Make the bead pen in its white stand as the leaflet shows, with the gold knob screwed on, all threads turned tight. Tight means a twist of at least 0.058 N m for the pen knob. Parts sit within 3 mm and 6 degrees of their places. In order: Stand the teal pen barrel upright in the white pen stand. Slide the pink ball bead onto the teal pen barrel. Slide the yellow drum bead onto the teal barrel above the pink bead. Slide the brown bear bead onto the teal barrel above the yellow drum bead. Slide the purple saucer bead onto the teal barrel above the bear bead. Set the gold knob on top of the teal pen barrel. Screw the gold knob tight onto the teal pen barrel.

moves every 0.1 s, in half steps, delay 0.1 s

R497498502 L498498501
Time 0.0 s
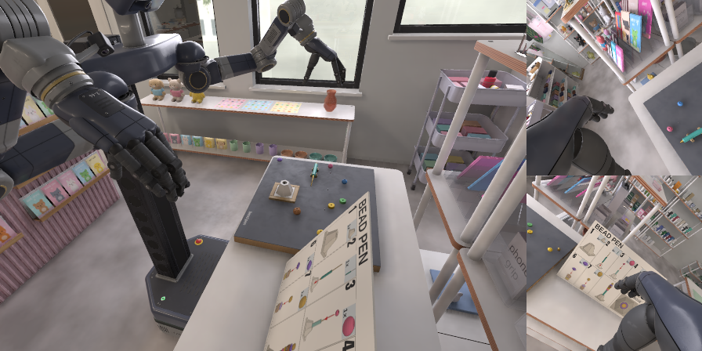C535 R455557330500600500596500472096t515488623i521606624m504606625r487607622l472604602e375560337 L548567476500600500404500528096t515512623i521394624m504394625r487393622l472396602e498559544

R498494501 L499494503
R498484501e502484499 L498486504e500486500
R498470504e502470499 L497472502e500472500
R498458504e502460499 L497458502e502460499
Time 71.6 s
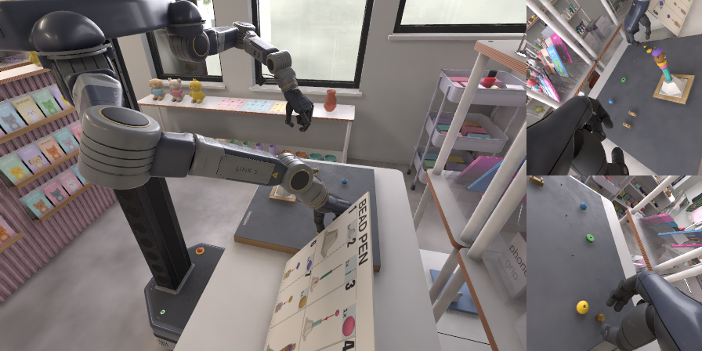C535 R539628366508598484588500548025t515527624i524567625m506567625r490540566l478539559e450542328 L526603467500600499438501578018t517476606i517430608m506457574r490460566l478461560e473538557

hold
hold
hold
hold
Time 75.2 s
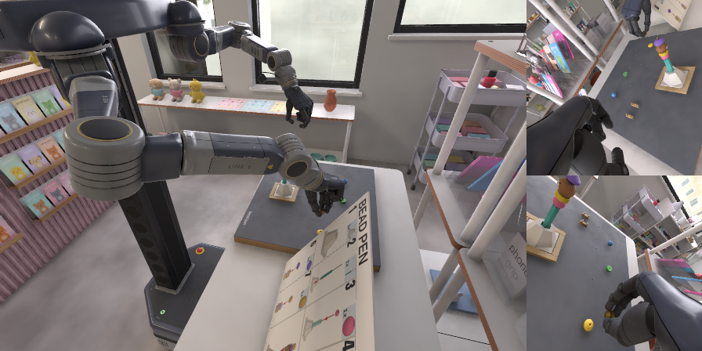C535 R533615379515598490559500581008t516535624i523560625m506557625r490541560l479541554e446544326 L527603470500600500438500578018t517476606i517430608m506457574r490460566l478461560e472538557

R471450552501462502500
R469448554501462502500
R470448555500464500500e517482509
R472450554500464500500e522484513
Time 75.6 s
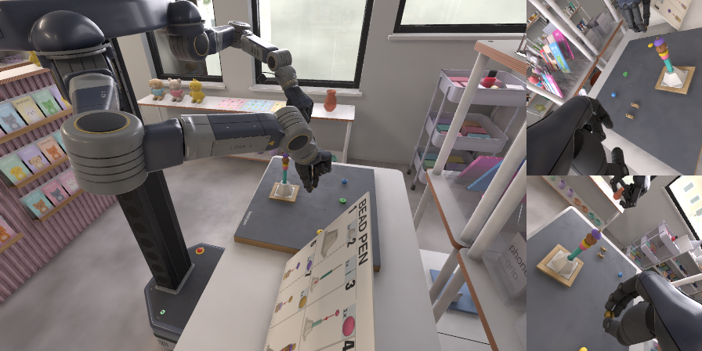C535 R527604391517598494533500594008t516536624i523560625m506558625r490541560l478541554e448541327 L527603470500600500438500578018t517476606i517430608m506457574r490460566l478461560e472538557

R470452555501462502500e523488514
R468454556501462502500e527488519
R467460557500462500500e528488520
R467472562500464500500
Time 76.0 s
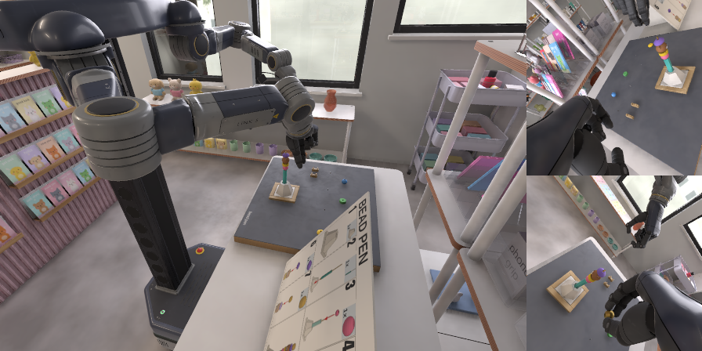C535 R520594403517598499505500600008t516536624i523560625m506558625r490541560l478541554e454538330 L527603470500600500438500578018t517476606i517430608m506457574r490460566l478461560e472538557

R465484563500464500500
R470492555500470500500
R476500542501476502500
R486502523
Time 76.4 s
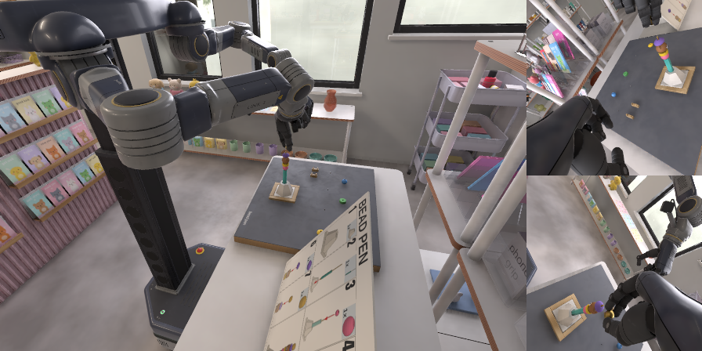C535 R514591416517598503480500598008t516536624i523560625m506558625r490541560l478541554e460539336 L527603470500600500438500578018t517476606i517430608m506457574r490460566l478461560e472538557

hold
R496498498
hold
hold
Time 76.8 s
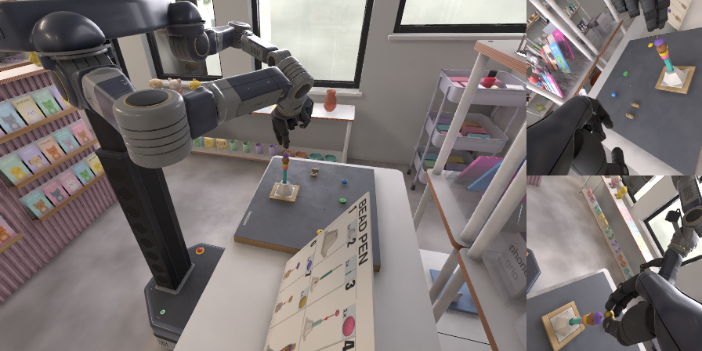C535 R513591418516599504477500597008t516536624i523560625m506558625r490541560l478541554e460540336 L527603470500600500438500578018t517476606i517430608m506457574r490460566l478461560e472538557

hold
R499500498
hold
hold
hold
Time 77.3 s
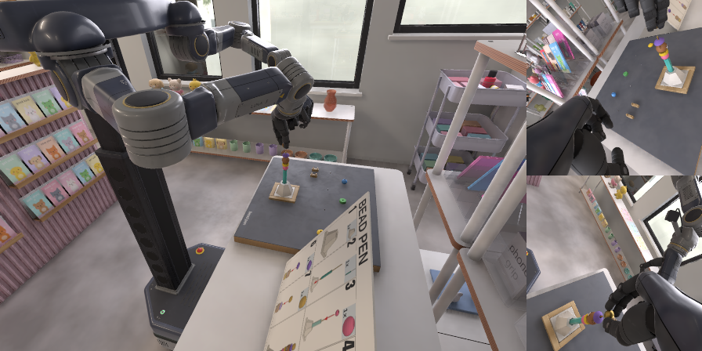C535 R513591418516599504477500597008t516536624i523560625m506558625r490541560l478541554e460540336 L527603470500600500438500578018t517476606i517430608m506457574r490460566l478461560e472538557

R500506500510498497500
R501512502519498496500e484532489
R502512499519500496500e486534492
R501510497514502496500e487530494
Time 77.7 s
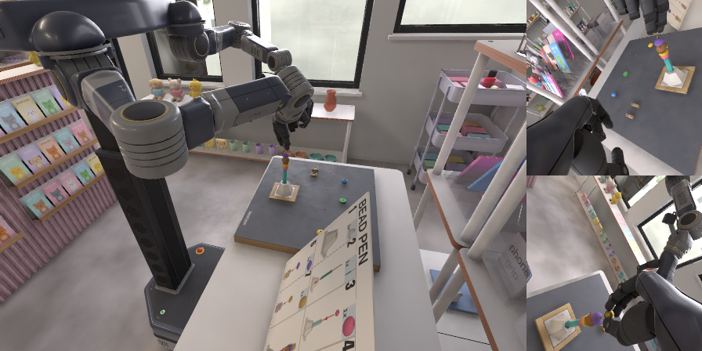C535 R514593419519597514476491597008t516536624i523560625m506558625r490541560l478541554e458545335 L527603470500600500438500578018t517476606i517430608m506457574r490460566l478461560e472538557

R497510499508500498500
R496508500
R498508501
R500506500
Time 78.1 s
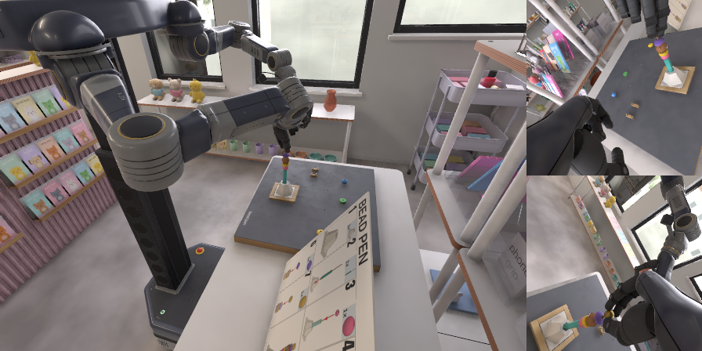C535 R514595419519596518476487596008t516536624i523560625m506558625r490541560l478541554e456548334 L527603470500600500438500578018t517476606i517430608m506457574r490460566l478461560e472538557

R497506499
R496504498
R495504496
R492502495
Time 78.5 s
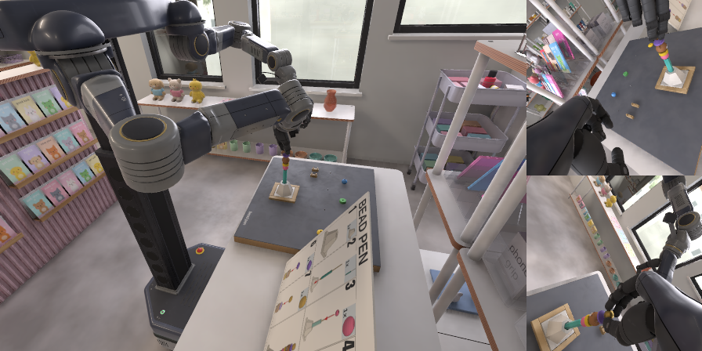C535 R514596418520596517476487596008t516536624i523560625m506557625r490541560l478541554e456549334 L527603470500600500438500578018t517476606i517430608m506457574r490460566l478461560e472538557

R492500495
hold
hold
hold
R497502502501518502500
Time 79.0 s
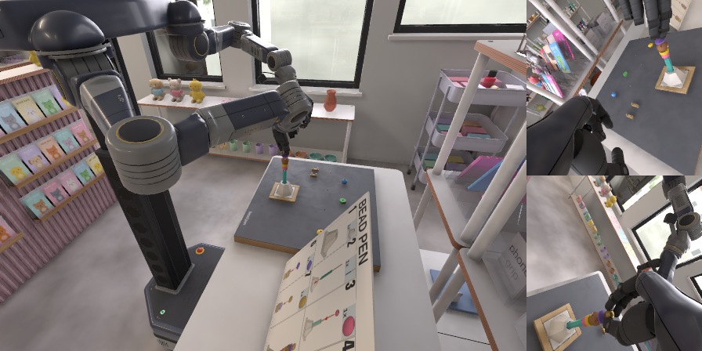C535 R513596418520596518476487596008t516536624i523560625m506557625r490541560l478541554e456549334 L527603470500600500438500578018t517476606i517430608m506457574r490460566l478461560e472538557

R495502503502538503500e482486483
R494502501499558503500
R496502500498570501500e480422475
R494500501499556498500e494412490
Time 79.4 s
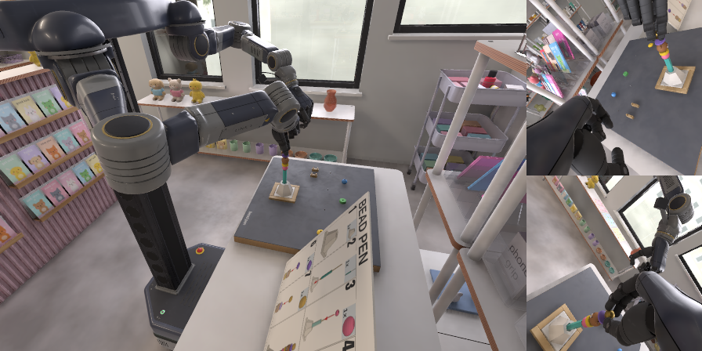C535 R513597418522597510509487599008t515536624i523560625m506557625r490541560l478541554e451540329 L527603470500600500438500578018t517476606i517430608m506457574r490460566l478461560e472538557

R496502500500534500500e505418504
R497502499502524499500e508422514
R497502499500524500500
R496502500500524500500t500504499i500497499r500501499
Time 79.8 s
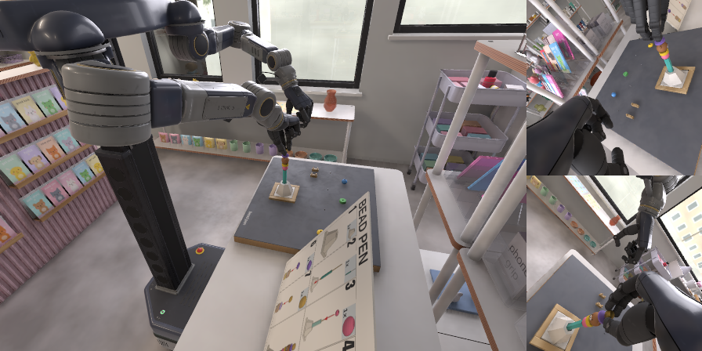C535 R513597418525597504535487593008t515536624i523560625m506557625r490541560l478541554e453522331 L527603470500600500438500578018t517476606i517430608m506457574r490460566l478461560e472538557

R496502500500522500500e518418541
R495502499500522500500
R494502501498528501500
R495502503498536501500
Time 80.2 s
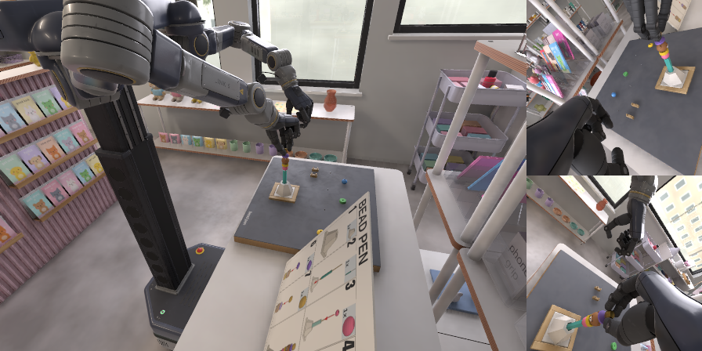C535 R513597418525597499551487585007t515536624i524559625m506557625r490542559l478541554e455512336 L527603470500600500438500578018t517476606i517430608m506457574r490460566l478461560e472538557

R497502499500542500500
R499502498499544498500
R498502501499556498500e532560518
R499502503500572500500
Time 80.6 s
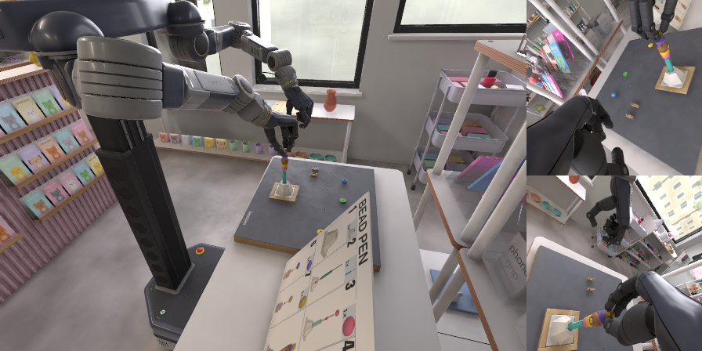C535 R513597418523597491575488565007t515536624i524559625m506557625r490542559l478541554e458527335 L527603470500600500438500578018t517476606i517430608m506457574r490460566l478461560e472538557

R500500504500580500500
R500500504497582499500t502504499e571528583
R499502503497582499500
R498502501497582499500e557524599
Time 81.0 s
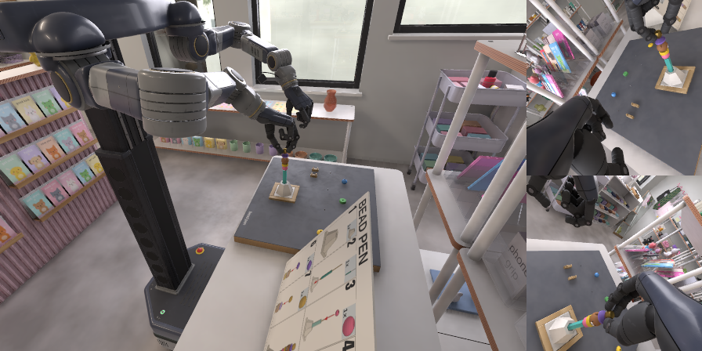C535 R513596419515597480599488512008t515535624i524559625m506557625r490542559l478541554e472535351 L527603470500600500438500578018t517476606i517430608m506457574r490460566l478461560e472538557

R498502501498582501500
R498502501498582501500e538504594
R498502501498582501500e531468594 Le502502499
R500502500497580499500e522454592
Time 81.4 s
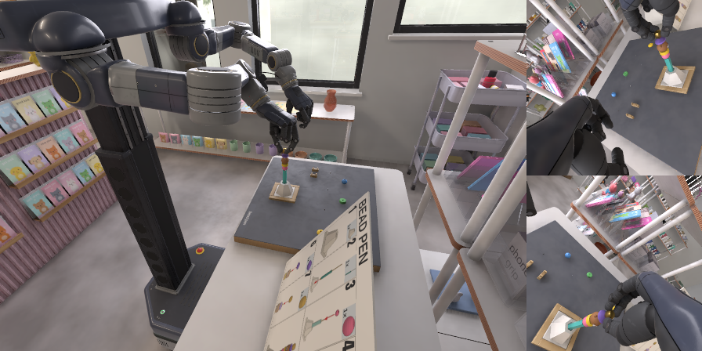C535 R513597419500597475587488453007t516535624i524559625m506557625r490542559l478541554e480534371 L527603470500600500438500578018t517476606i517430608m506457574r490460566l478461560e472538557

R500500500498566501500e512456570
R499500498498548501500i499499500m500498500e505466551
R498500497500528500500t500501500i500499500m500499500e501478529
R496500498500512500500t500499500i500501500m500501500e500488516
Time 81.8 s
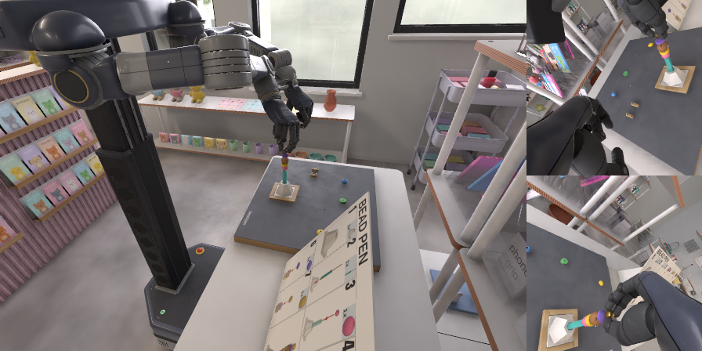C535 R513597420489597476559487420008t516535624i524560625m506557625r490542559l478541554e482527382 L527603470500600500438500578018t517476606i517430608m506457574r490460566l478461560e472538557

R496502498500504500500t500498500i500502500m500502500
R497500499t500497500i500504500m500504500
Rt500497500
Rt500497500m500504500r500500501l500500501
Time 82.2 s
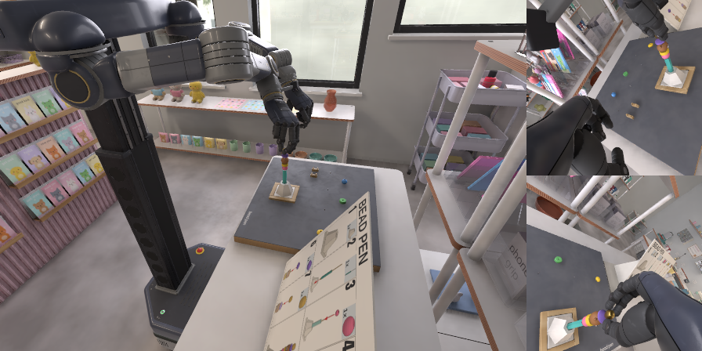C535 R513597419488597477556487418013t515533624i524562625m506560625r490542559l478541554e482526383 L527603470500600500438500578018t517476606i517430608m506457574r490460566l478461560e472539557

R497498499500498500500m500503500r500498503l500499502e499492503
R496498498503480501500l501498503e494466490
R495496496505456501500t500499500r500498503l501499503e489454469
R491496493509426504500r500499503l501499503
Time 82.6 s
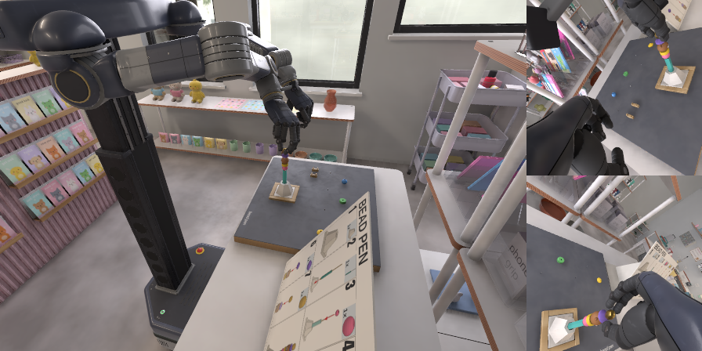C535 R513597420491597477565488425018t515531624i524564625m506563625r490540562l478539556e481520380 L527603470500600500438500578018t517476606i517430608m506457574r490460566l478461560e472538557

R491498493510402505500r500500502
R492498495511394507500r500500502l500500502
R495498496510392508500e446476388
R495498496505394509500r500500502
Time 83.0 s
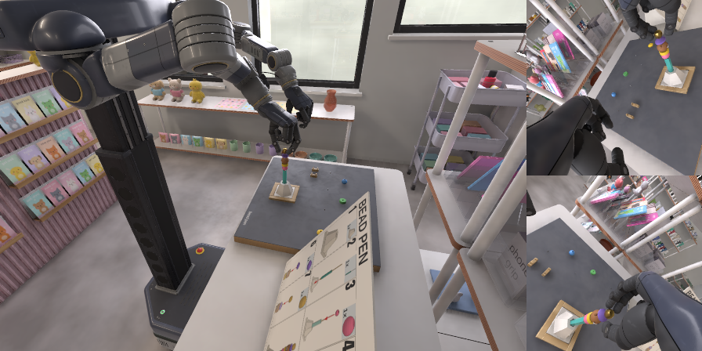C535 R512597419501598481599497487018t515530624i524564625m506564625r490540565l479539559e472514358 L527603470500600500438500578018t517476606i517430608m506457574r490460566l478461560e472539557

R496498498505400509500r500501501e439484411
R499496498505414509500
R498498497501432506500
R501498497500444504500
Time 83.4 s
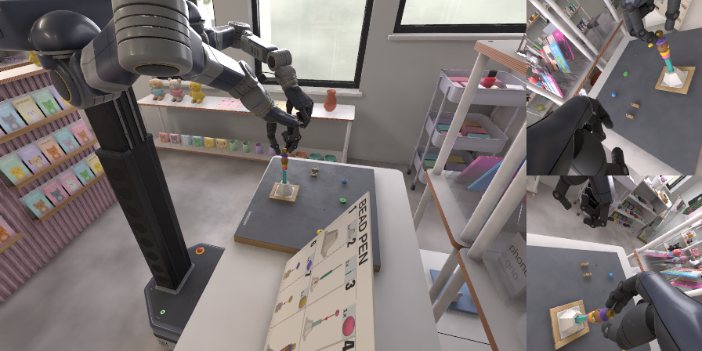C535 R512597419506599486584503554018t515530624i524564625m506564625r490540566l478539559e462511344 L527603470500600500438500578018t517476606i517430608m506457574r490460566l478461560e472538557

R501498497500448504500
R501498497502448503500
R499498498500446504500e494538478
R498498497498444504500
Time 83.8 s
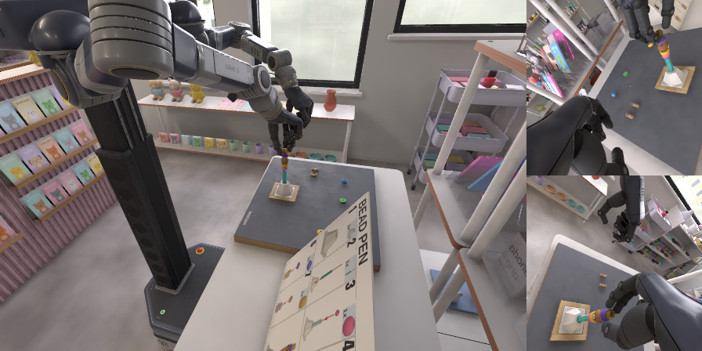C535 R512596418508599489556505583018t515530624i524564625m506564625r490540566l478539559e459514339 L527603470500600500438500578018t517476606i517430608m506457574r490460566l478461560e472539557

R499500498499444503500e503564482
R499500498498436504500
R497500499495420503500
R497500499493408504500e539560535
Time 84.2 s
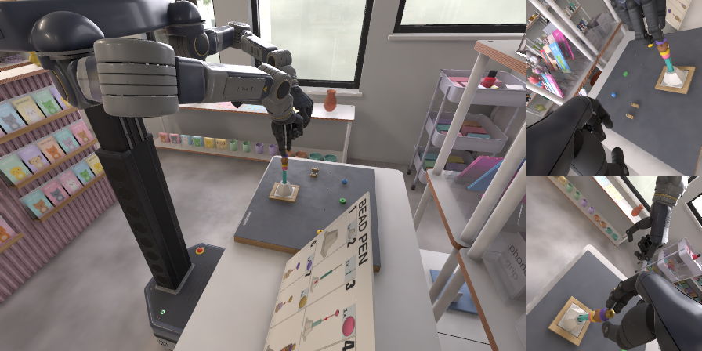C535 R513596418510599491512508599019t515530624i524564625m506564625r490540566l478539559e461530338 L527603470500600500438500578018t517476606i517430608m506457574r490460566l478461560e472539557

R499500498493400504500e550536556
R500500500492392502500
R498500501493390500500e554508582
R497500499492390498500
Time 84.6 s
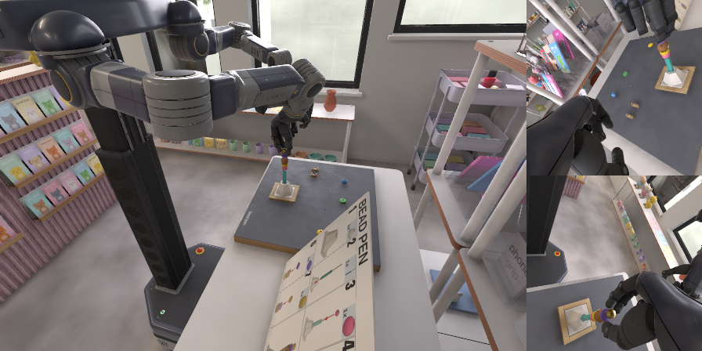C535 R513597418513599495439512579019t515530624i524564625m506564625r490540566l478539559e472535352 L527603470500600500438500578018t517476606i517430608m506457574r490460566l478461560e472539557

R497498499492390498500e544492588
R497500499491390496500e537484585
R499500498491388493500
R498500497492394495500t500505500i500496500m500495500e514480555
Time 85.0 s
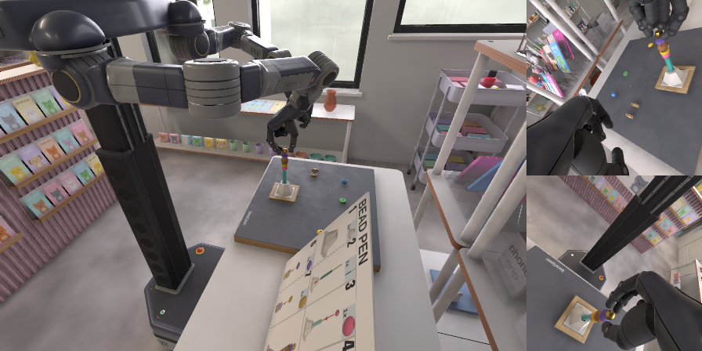C535 R513596419516599503402516507019t515530624i524564625m506564625r490540566l478539559e479533368 L527603470500600500438500578018t517476606i517430608m506457574r490460566l478461560e472538557

R498500497495416496500
R501498497495440496500i500495500m500495500
R498498497496468498500i500499500m500499500
Rt500505498i499498499m500498498r500500498l501501498
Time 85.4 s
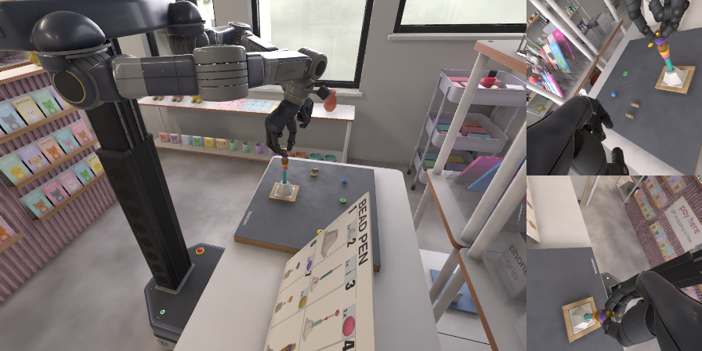C535 R513597419515599509414517453010t515534625i524560625m506559626r490540566l478539559e481530373 L527603470500600500438500578018t517476606i517430608m506457574r490460566l478461560e472538557

Rr500500497
Rt500506498i499497499m500497499l501500497
Rt500505499r500500497l500500498
R497500499500506500500r500500497l500500498
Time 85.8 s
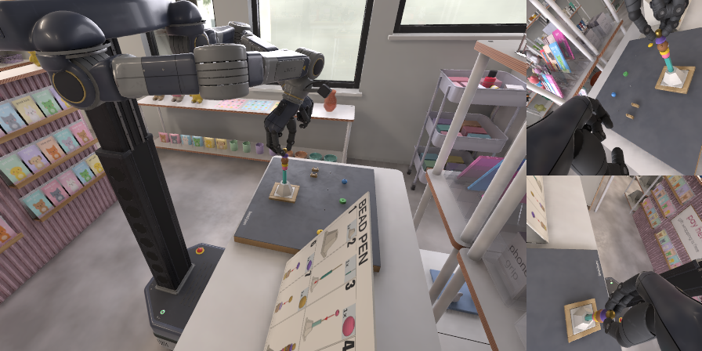C535 R513597419515599508414517451009t515535624i523560625m507559625r490540563l479539557e481530373 L527603470500600500438500578018t517476606i517430608m506457574r490460566l478461560e472539557

R499500498502526499500l500500498e501502497
R499498498501552497500r500501498l500501498
R497500499501580497500e496512477
R497500499500600500500
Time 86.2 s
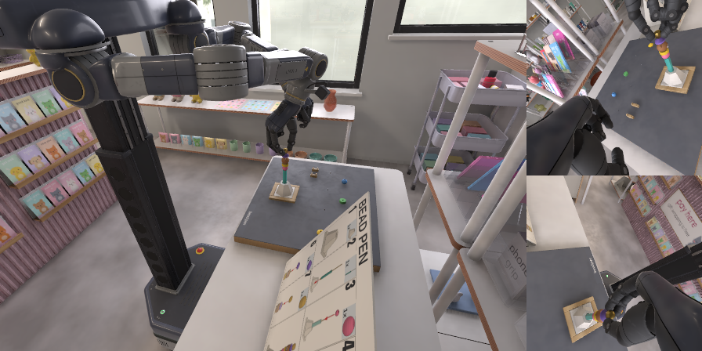C535 R513597419518598504404518477009t515535624i523559625m507559625r490541560l479540554e480532370 L527603470500600500438500578018t517476606i517430608m506457574r490460566l478461560e472538557

R497498499500610500500e486512453
R497500499502612499500
R497498499502610499500e473502435
R497498499502610499500e467494433
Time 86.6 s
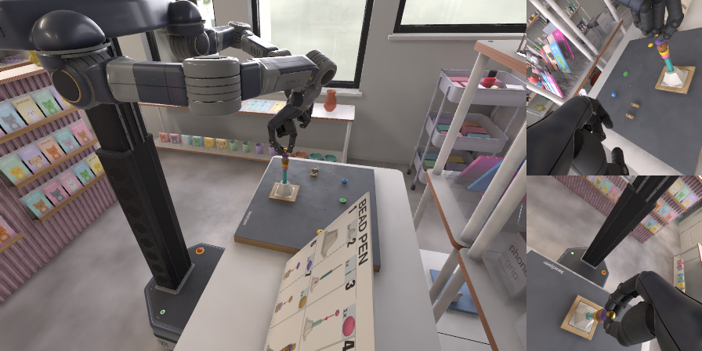C535 R514597419515598490419518555009t514535624i523559625m507559625r490541560l478541554e475533357 L527603470500600500438500578018t517476606i517430608m506457574r490460566l478461560e472538557

R499500498502612499500e463490434
R499498498502612499500e462482441
R499498498502610499500e464468452
R499498498502608499500e468450466
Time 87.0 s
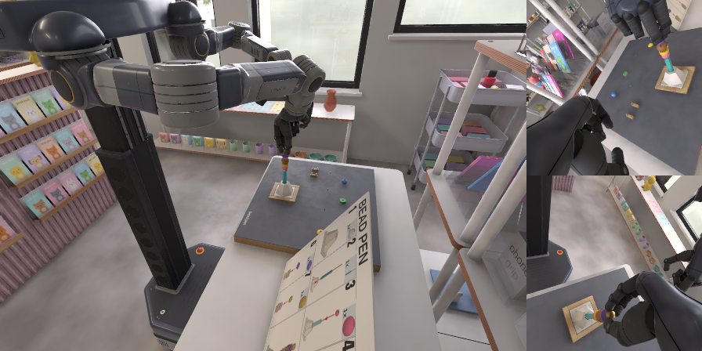C535 R513597418502598482488518598009t514535624i523559625m507559625r490541560l478541554e467529345 L527603470500600500438500578018t517476606i517430608m506457574r490460566l478461560e472539557

R497498499502598499500e473422486
R497500499502590499500t502505499m499497499r500501499
R499500498502584499500e489414525
R497498499502576499500e496424535
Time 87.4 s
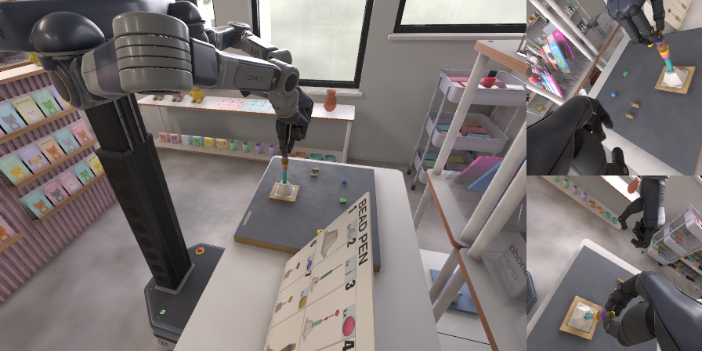C535 R513597419490598486556517581008t515535624i523559625m506558625r490542559l478541554e463511346 L527603470500600500438500578018t517476606i517430608m506457574r490460566l478461560e472539557

R496498498500572500500e500458528
R496500498500574500500e507498512
R497500499500578500500e517530501
R499500498500582500500e525552499
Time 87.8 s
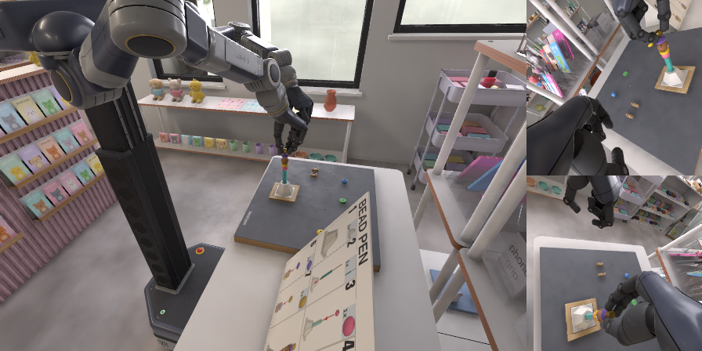C535 R513597419484599493591517539008t515535624i523559625m506558625r490542559l478541554e464508349 L527603470500600500438500578018t517476606i517430608m506457574r490460566l478461560e472538557

R498498497500592500500e529542517
R496498498500604500500
R497500499500610500500e537504562
R497500499500612500500
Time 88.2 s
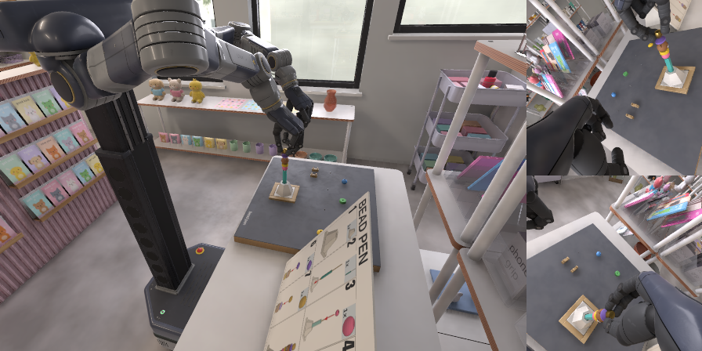C535 R513597419484598506593517469008t515535624i523559625m506558625r490542559l478541554e471513357 L527603470500600500438500578018t517476606i517430608m506457574r490460566l478461560e472539557

R496498498500612500500e534512568
R496500498501612502500
R493500497501612502500e523512558
R493500497499612503500
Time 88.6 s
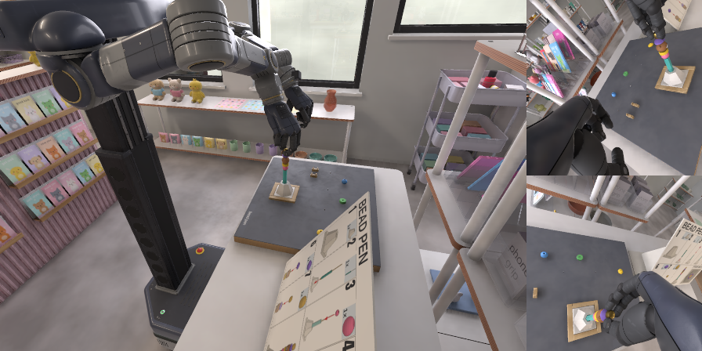C535 R513597419494598517539518410008t515535624i523559625m506558625r490542559l478541554e477516369 L527603470500600500438500578018t517476606i517430608m506457574r490460566l478461560e472538557

R495498499499596503500e515516540
R494498501501572502500m500498499
R496498500500542500500t500502500i500499500m500499500
R496500498500518500500t500499500i500501500m500501500
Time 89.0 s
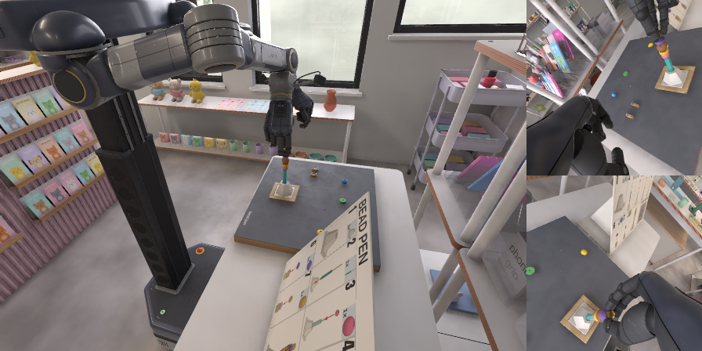C535 R513597419505598517476518404008t515535624i523559625m506558625r490542559l478541554e479519375 L527603470500600500438500578018t517476606i517430608m506457574r490460566l478461560e472539557

R496500498500506500500t500498500i500502500m500502500
Rt500497500i500503500m500503500
Rt500497500i500504500m500504500
Rt500497500i500502500m500504500r500499501l500500501
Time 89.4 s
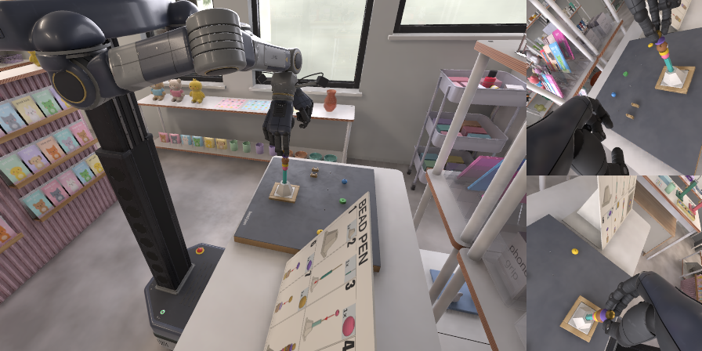C535 R513597419505598517472517406013t515533624i524562625m506560625r490542559l478541554e479519375 L527603470500600500438500578018t517476606i517430608m506457574r490460566l478461560e472538557

Rr500498503l500499503
R496498498502482499500r500499505l501498503
R498498497503458501500l501499503
R498498497503430501500m501500500r500500503l501499502e490480480
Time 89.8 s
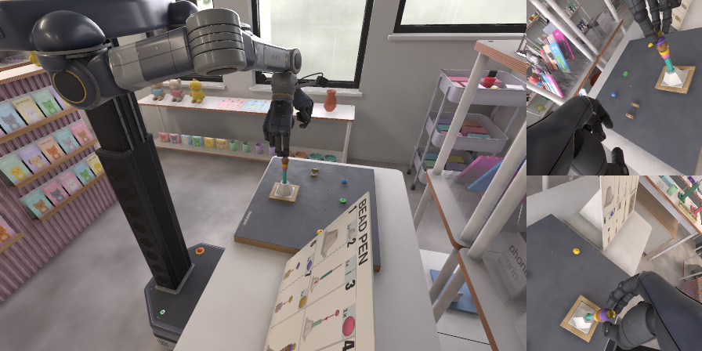C535 R513597419504598518482518403018t515531624i524564625m506564625r490540563l479539557e479519373 L527603470500600500438500578018t517476606i517430608m506457574r490460566l478461560e472538557

R499498498504406500500r500500502l500500502
R499498498503394501500r500500502e480478456
R499498498503390501500
R499498498503388501500l500500501e473486444
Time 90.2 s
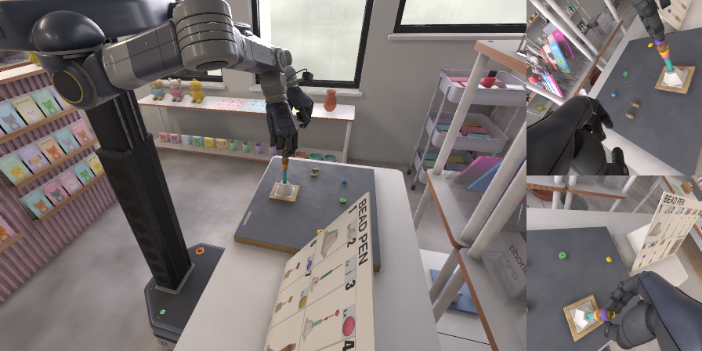C535 R513597419489598517549520416018t515530624i524564625m507564625r490541566l479539559e475514364 L527603470500600500438500578018t517476606i517430608m506457574r490460566l478461560e472539557

R500498500503388501500
R498498501500390500500e470498443
R497498502500390500500
R498498501501396502500e473518447
